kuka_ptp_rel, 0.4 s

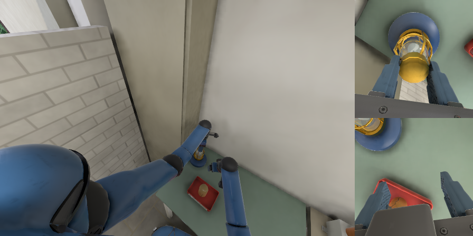R joints -18 7 103 0 -90 0, 524 -71 165, 33 11 -94, 31 -95 0, 80. L joints -15 41 53 0 -94 117, 644 60 171, 0 0 -100, -98 -20 0, 42. Torso joints 845. Base. Camera 107 30 927, 69 27 -68, 36 -93 0

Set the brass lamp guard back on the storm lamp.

R: PTP_REL {A1 0.02, A2 0.03, A3 -0.05, A4 0.01, A5 0.01, A6 -0.01}
L: PTP_REL {A1 0.07, A2 0.31, A3 -0.63, A4 -0.02, A5 0.25, A6 -45.77}
L: GRIP(32.5)
